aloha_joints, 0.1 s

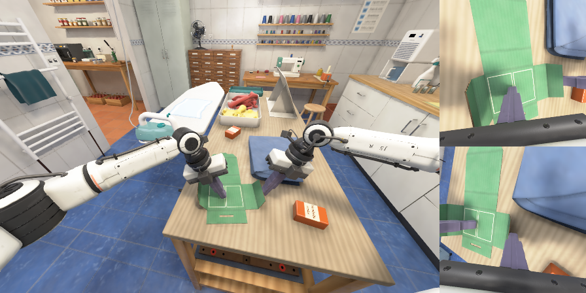R joints 82 72 -89 113 -82 68 -128, 422 -259 872, 9 35 -93, -22 -91 -36, 0. L joints 77 6 -83 76 89 -74 53, 459 -115 856, -8 -37 -92, -22 -90 38, 0. Torso joints 331. Base. Camera 153 -22 1314, 77 -21 -60, -26 -97 0
[1.342, 0.103, -1.444, 1.320, 1.546, -1.289, 0.933, 0.00, 1.438, 1.264, -1.558, 1.976, -1.425, 1.184, -2.238, 0.00, 0.331, 0.000, 0.000, 0.000]

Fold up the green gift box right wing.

[1.335, 0.099, -1.448, 1.314, 1.543, -1.284, 0.931, 0.00, 1.400, 1.276, -1.558, 1.964, -1.395, 1.112, -2.287, 0.00, 0.331, 0.000, 0.000, 0.000]
